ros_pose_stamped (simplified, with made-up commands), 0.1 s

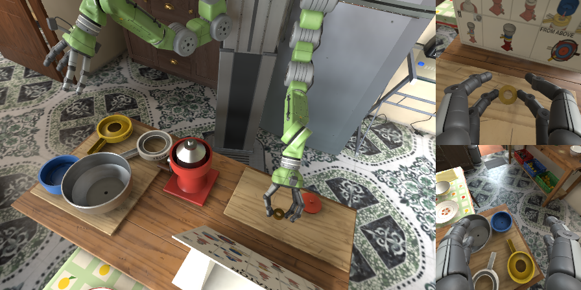R 464 -568 360, 51 -49 -71, -70 -72 0, 126, tips 18 -74 147, 18 74 147, -18 74 147, -18 -74 147. L 687 117 74, 71 -9 -69, -13 -99 0, 56, tips 18 36 146, 18 -36 147, -18 -24 150, -18 23 149. Base. Camera 1051 -93 807, -65 -1 -76, -8 100 5
right_pose: {position: {x: 0.4637, y: -0.5678, z: 0.3599}, orientation: {x: 0.856, y: -0.347, z: 0.355, w: 0.142}}
right_gripper: {position: 0.1261}
right_thumb: {thumb_x: 0.0184, thumb_y: -0.0739, thumb_z: 0.1467}
right_index: {index_x: 0.0184, index_y: 0.0737, index_z: 0.1467}
right_middle: {middle_x: -0.0184, middle_y: 0.0738, middle_z: 0.1467}
right_ring: {ring_x: -0.0184, ring_y: -0.0737, ring_z: 0.1467}
left_pose: {position: {x: 0.6868, y: 0.1175, z: 0.0744}, orientation: {x: 0.918, y: -0.059, z: 0.391, w: 0.025}}
left_gripper: {position: 0.0556}
left_thumb: {thumb_x: 0.0184, thumb_y: 0.0356, thumb_z: 0.1465}
left_index: {index_x: 0.0184, index_y: -0.0360, index_z: 0.1466}
left_middle: {middle_x: -0.0184, middle_y: -0.0240, middle_z: 0.1496}
left_ring: {ring_x: -0.0184, ring_y: 0.0231, ring_z: 0.1493}
base: {forward: 0.0000, left: 0.0000, turn_left: 0.000}

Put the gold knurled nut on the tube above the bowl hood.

right_pose: {position: {x: 0.4631, y: -0.5680, z: 0.3601}, orientation: {x: 0.856, y: -0.347, z: 0.356, w: 0.142}}
right_thumb: {thumb_x: 0.0184, thumb_y: -0.0738, thumb_z: 0.1467}
right_index: {index_x: 0.0184, index_y: 0.0736, index_z: 0.1467}
right_middle: {middle_x: -0.0184, middle_y: 0.0736, middle_z: 0.1467}
right_ring: {ring_x: -0.0184, ring_y: -0.0736, ring_z: 0.1467}
left_pose: {position: {x: 0.6757, y: 0.0913, z: 0.1171}, orientation: {x: 0.916, y: -0.091, z: 0.388, w: 0.038}}
left_gripper: {position: 0.0558}
left_thumb: {thumb_x: 0.0184, thumb_y: 0.0350, thumb_z: 0.1464}
left_index: {index_x: 0.0184, index_y: -0.0367, index_z: 0.1464}
left_middle: {middle_x: -0.0184, middle_y: -0.0150, middle_z: 0.1472}
left_ring: {ring_x: -0.0184, ring_y: 0.0134, ring_z: 0.1470}
base: {forward: -0.0001, left: -0.0001, turn_left: 0.000}
